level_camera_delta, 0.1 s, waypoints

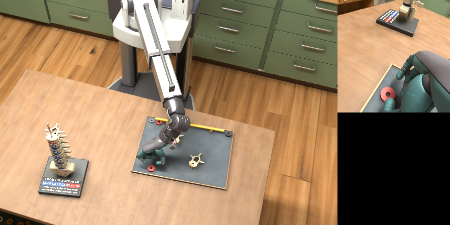R -30 1574 902, 2 92 -38, -99 7 10, 20, tips 16 21 105, 17 75 105, 7 36 87, -9 31 78, -18 32 70. Base. Camera 1615, 2 80 60, 100 -3 0

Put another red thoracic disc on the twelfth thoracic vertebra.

R500501499500500500499t500500500i500498500m499500499r499500499l500501501 B500500500
